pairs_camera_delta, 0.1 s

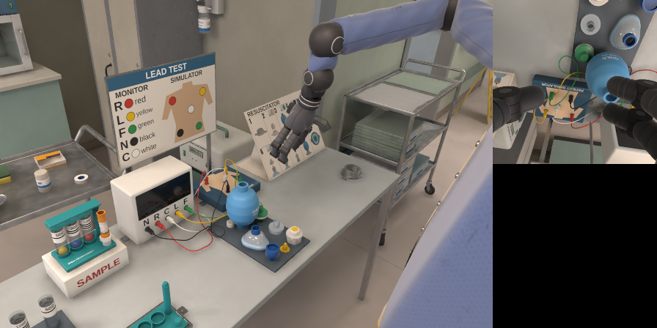R 127 -38 1179, -23 71 66, -60 43 -67, 59, tips 0 -41 166, 15 41 169, -15 40 169. Base. Camera 862, 2 -86 -50

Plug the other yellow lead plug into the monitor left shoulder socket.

position x=+24 y=-13 z=-6 rotation rx=+0.9 ry=-0.2 rz=-0.7 grip=-1 thumb thumb_x=+0 thumb_y=+0 thumb_z=+0 index index_x=+0 index_y=+0 index_z=+0 middle middle_x=+0 middle_y=+0 middle_z=+0 | base forward=+0 left=+0 turn_left=+0.0
